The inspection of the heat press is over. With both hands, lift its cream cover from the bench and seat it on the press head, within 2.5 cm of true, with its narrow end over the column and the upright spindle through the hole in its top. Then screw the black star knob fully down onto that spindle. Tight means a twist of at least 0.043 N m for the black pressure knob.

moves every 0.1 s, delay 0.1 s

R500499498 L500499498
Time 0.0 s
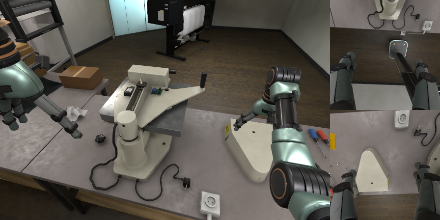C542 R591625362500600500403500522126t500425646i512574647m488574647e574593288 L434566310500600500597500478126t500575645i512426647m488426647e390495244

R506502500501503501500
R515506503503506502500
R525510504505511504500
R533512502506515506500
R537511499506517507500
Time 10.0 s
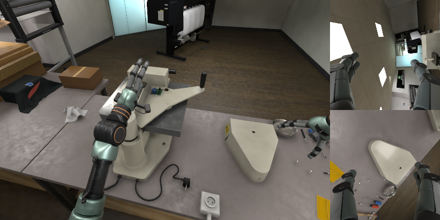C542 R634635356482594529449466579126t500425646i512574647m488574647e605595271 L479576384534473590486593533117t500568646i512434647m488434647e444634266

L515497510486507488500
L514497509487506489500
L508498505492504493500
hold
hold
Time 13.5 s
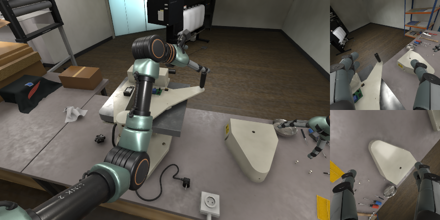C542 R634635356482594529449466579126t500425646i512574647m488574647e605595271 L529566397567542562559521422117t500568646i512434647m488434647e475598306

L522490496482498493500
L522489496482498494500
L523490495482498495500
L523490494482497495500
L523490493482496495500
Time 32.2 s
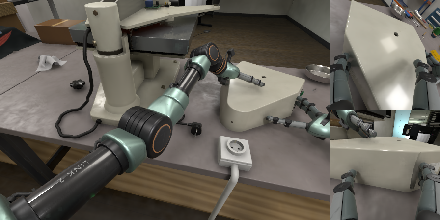C542 R607599361453517587586488549126t500425645i512582643m488582643e612612237 L576589392577557527554462425126t500575646i512416642m488415641e488571310

Ri500480507m500480507 Li500520508m500522509
Ri500480508m500479508 Li500522508m500524509
R492497501i500479508m500478508 L506498491i500524509m500527510
R491495501i500478508m500478508 L506496491498503497500i500526509m500529510
R491492501i500477508m500477508 L507492490i500527509m500530510
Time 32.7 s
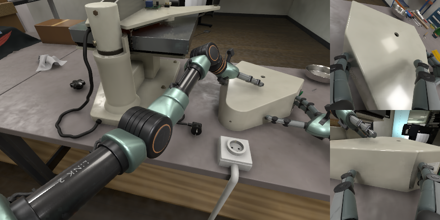C542 R607599361454517587587488548126t500425646i512580644m488579644e612612237 L575589392577558528555463425126t500575646i512418642m488417642e487570310

R491488501i500476508m500476508 L507489489i500528509m500532510
R491485502i500476507m500476507 L508486489i500530510m500533510
R490485501i500476507m500476507 L508485488i500531510m500535510
R490489501i500476507m500476507 L509488488i500532510m500536510
Li500532509m500537510
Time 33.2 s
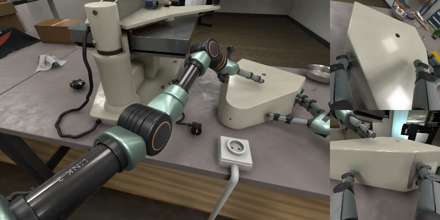C542 R607595361455517587587489547126t500425646i512576646m488576646e614611237 L574585392576558528556462426126t500575646i512420644m488419643e487568310

Ri500476507m500476507 Li500533509m500537510
Li500533508m500538509
L510495486i500533508m500538509
Ri500475507 Li500533508m500539509
Rm500475507 Li500533508
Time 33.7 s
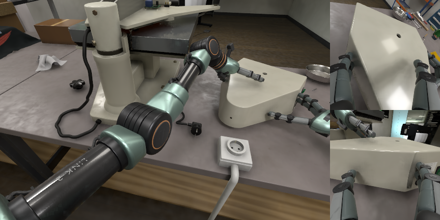C542 R608595361455517588588489547126t500425646i512576646m488576646e614611237 L574585393576558529556463426126t500575646i512424646m488423645e487568310

Lm500539508
Ri500474507 L511495486i500533507m500539508
R488491503m500474507 L511491486m500540508
R488485503 L510485485i500533507
R488477502501492499500i500473507 L510477484m500540507
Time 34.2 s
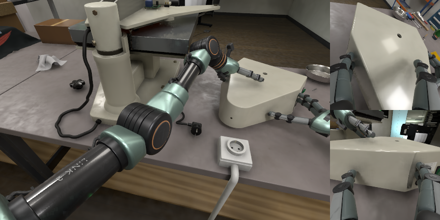C542 R608594361456517588588489546126t500425646i512576646m488576646e614610237 L574584393576558529557463426126t500575646i512426646m488424646e487568311

R488470502501491499500m500473507 L509471483498504495500m500540507
R487463501 L508463483
R485457500501490499500i500472507 L507457481498505495500m500540507
R483454499501489499500m500472508 L504452480498505495500
R481454498500489499500 L502454478498504494500i500532506
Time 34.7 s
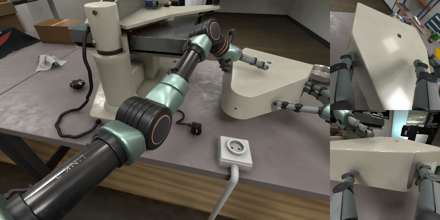C542 R607578360453517587587489549126t500425645i512575646m488575646e618604241 L572568391576558529557462427126t500575646i512426647m488425646e487563311

R480459496500489499500i500472507 L500458477498504494500
R478467495501489499500i500472507m500472507 L499466475498504494500m500541506
R478476495501489499500i500471507 L499475476i500531506
R478484495501489499500m500472507 L500484477498505494500
R480491497 L504491481i500530506
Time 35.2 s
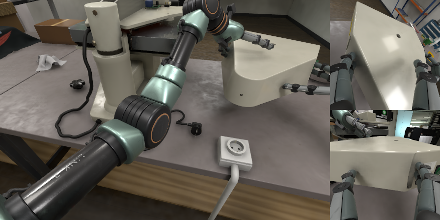C542 R603563357449517584584489553126t500425645i512575646m488575647e620600245 L565552386577556531558460429126t500575646i512428647m488427647e487566311

Rm500472507 L509495484
R486496501m500471507 Li500529506
hold
Ri500471507 Lm500539506
R486495501m500471506 L514495488i500528506
R487493501e491498518 L514493488e502492500
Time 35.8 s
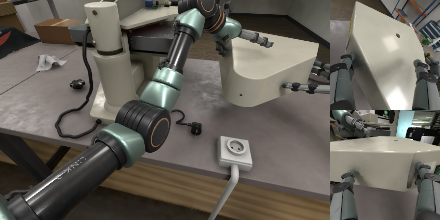C542 R602562357448517584584489554126t500425645i512575646m488575647e620600245 L563552385577556531558459430126t500575646i512428647m488426646e486567311

R487489501e491494518 L514489487e502489499
R486484501i500471507e490489518 L513483487i500528506e502485499
R486480501e490485518 L513479487i500527506e502480499
R486476501e490481518 L513475487m500540507e502476499
R487472501e491479519 L513472487e502473500
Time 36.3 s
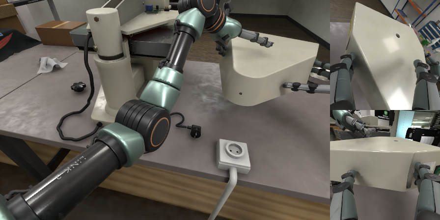C542 R602562357449517584584489553126t500425645i512574647m488573647e620598244 L563552385577556531558459430126t500575646i512427647m488426646e486566311

R487468501e491477521 L514467487e501469500
R487471501e491478520 L513470487i500527506e501471500
R486475501i500472507e490480518 L513474487e502475499
R486475502501491499500e490480518 L513474488e502475499
R486474502m500473506e490479519 L513473488e502473499
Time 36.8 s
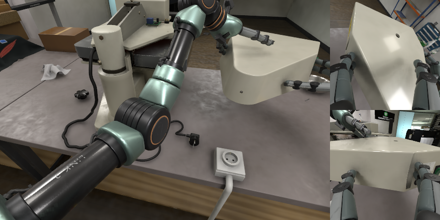C542 R602561356448517584584489554126t500425645i512573647m488573647e620598245 L563550385577556531558459430126t500575646i512426647m488425646e486565311

R486473501m500473507e491479518 L513473488e502473499
R486474500m500474507e491479518 L513474487e502474499
R487476501e491480517 L514474487m500542507e502475499
R487475501i500472507e491480518 L514473487e502474499
R487476501e491481518 L513475487i500527506e502476499
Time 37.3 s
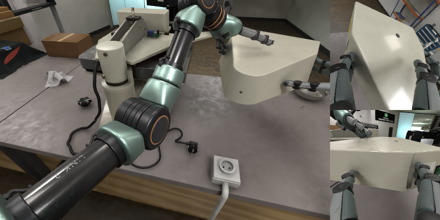C542 R602561357448517584583489554126t500425645i512574647m488574647e620598245 L563550385577556531558459430126t500575646i512426647m488425646e486564311

R486475501e491481518 L513475487e502475499
R486476501e490481518 L513476487e502476499
R486475501e490480518 L513474487m500543507e502475499
R487475501e490480518 L513474487e502475499
R487475501e491480518 L513474487e502474500
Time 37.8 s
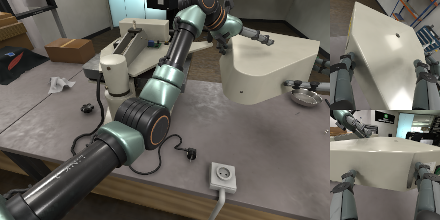C542 R602560356448517584583489554126t500425645i512574647m488574647e620598245 L563550385577556531558459430126t500575646i512426647m488425646e486564311

R487476501e490481518 L513475487e502475499
R486477501e490481517 L513475488i500527507e502476499
R486476501m500472506e490480517 L513475488m500544507e502475499
R486474501e491479518 L513473487e502474499
R487474501i500471507e491479518 L513473487e502474499
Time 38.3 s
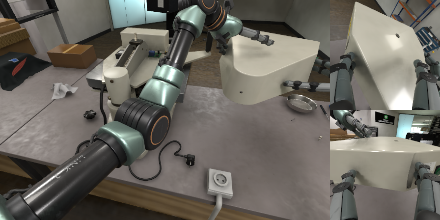C542 R602561356448517584583489554126t500425645i512574647m488574647e620598245 L563550385577556531558459430126t500575646i512426647m488425646e486565311

R486475501e491480518 L513474487e502474499
R486477501e490480517 L513476487e502476499
R486480501e490482515 L513479487i500527506m500545507e502479498
R487484501e490487516 L513484487e502484499
R487490500e491494517 L513489487
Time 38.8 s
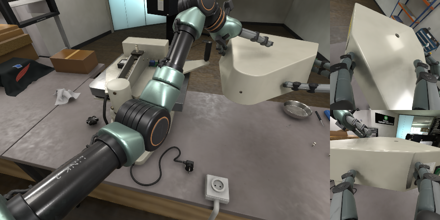C542 R602562357448517584583489554126t500425645i512574647m488574647e620599244 L563552385577556531558459430126t500575646i512426647m488425646e486567311

hold
Rm500474507 Lm500545507
hold
hold
hold
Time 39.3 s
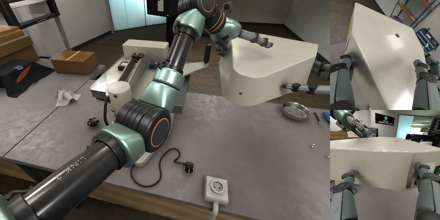C542 R602563356448517584583489554126t500425645i512574647m488574647e620600244 L563552385577556531558459430126t500575646i512426647m488425646e486567311

Lm500546507
R487493501 L513492487
R488486502501490499500i500472506 L512485486498505495500
R487477504501488499500 L510477486498503494500
R485469506501486499500 L506468486499502494500
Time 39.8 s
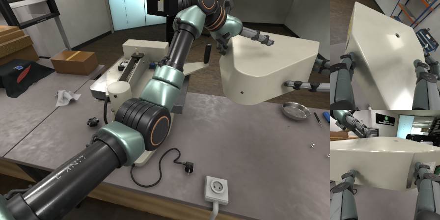C542 R602559357446517583582489556126t500425645i512574647m488574647e620598247 L563548384577555532559458431126t500575646i512427647m488425646e486565311

R476466510501485499500m500474506 L496465488499502494500
R461469514501485499500 L482467492499502494500
R448474517501486499500 L470473497498502494500
R440481518501487499500 L464480500499502494500
R438487517501487499500 L463486502499503494500i500525506
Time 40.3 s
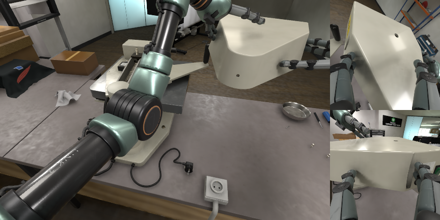C542 R589547364439517577576489563126t500425645i512573647m488573647e610594266 L547535387575554538563456436126t500575646i512427647m488426646e479562316

R438491516501488499500 L464491502499504494500
R438493516501489499500m500475506 L464493502
R437495516501489499500i500474507 L464495503500505495500
R436496516501488499500 L463496504500504495500
R437497517501488499500m500476506 L463497504500503494500
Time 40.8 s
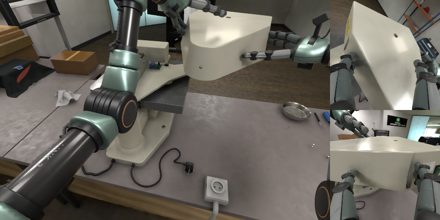C542 R565545372435517574573489567126t500425645i512574647m488573647e591596280 L521534393574553540565455439126t500575646i512427647m488426646e464565321

R436498518502487499500 L462497503500503495500
R436498519502487499500 L463497503500502495500i500524505m500546506
R437498519501487499500 L464497504500501495500
R437498519501486499500 L464498504500501495500
R437498518501486499500 L464497504500501495500i500524506
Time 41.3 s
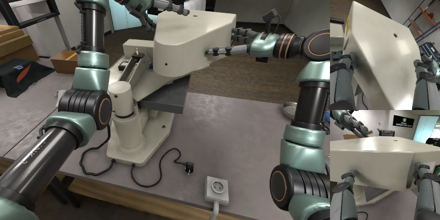C542 R540546383429517568567488573126t500424645i512574647m488573647e570593288 L495535399571553546570455444126t500575646i512427646m488426646e447567324

R438498518501487500500m500476506 L465497504500500495500
R438498517501487500500 L466498505500500495500
R437498517501487500500m500477506 L466498505500501495500
R437498517502487499500t500501501i500474506 L466498506500501495500i500523506
R436498517502487499500t500502501 L466497506501500495500
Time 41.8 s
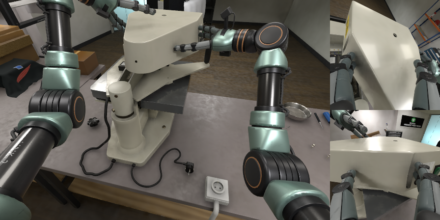C542 R516547393422517561560488579126t500424645i512573647m488573647e556584293 L469536405567553553574455451126t500575646i512427646m488426646e431567324

R439498515501488500500 L469497505501500495500
R445497511501489500500i500475506 L476497504501501495500
R453497507501490500500m500478505 L484496503501502495500
R462497503501491500500t500503501i500476506m500479505 L494496501
R470497499 L502496499501504495500
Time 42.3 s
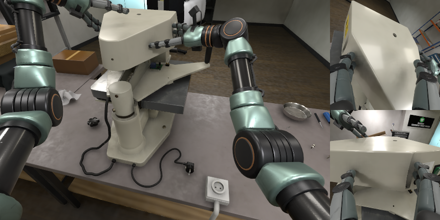C542 R498548402418517555553488584126t500423645i512572647m488572647e550570296 L450536409563552558578454456126t500575646i512426647m488426646e421564322

R478496494t500504501i500477505m500480505
Rm500481505
R484496491t500505502i500478505
Rm500482505
Rt500506503i500479506
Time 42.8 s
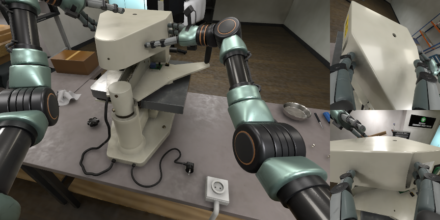C542 R496548403418517554553488584126t500423645i512572647m488572647e549568297 L448536410562552559578454457126t500575646i512427647m488426646e420564321

Rm500482505 Li500522507
R484497490t500506503i500479506m500483505 L516497495
R483498489i500479506 L516498494500506495500
R483501488501495499500t500506502 L515502494i500523506
R482505487 L514507494500507495500
R482509488501495499500m500482505 L513511493
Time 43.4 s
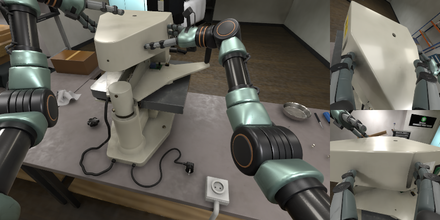C542 R495550402418518555553488584126t500425646i512574647m488574647e548572296 L447539409563552557577454456126t500575646i512426647m488426647e419566321

R482511489501495499500i500478506m500482505 L513513493500506494500m500546506
R483511489 L515512494500506494500
R485508490500494500500 L516508494i500522505
R486502492t500504502 L516502495
L516499495
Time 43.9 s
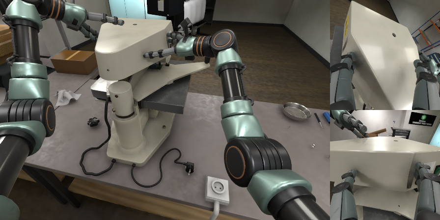C542 R494556400419519555554488583126t500426646i512575646m488575646e546578294 L447545408565551556576452456126t500575646i512427647m488426647e416572319

R485497493i500477506 Li500522505
Rm500481505
Li500521505
Rt500503501i500477506
hold
R486498493
R486500493502493500500 L517498496501505496500
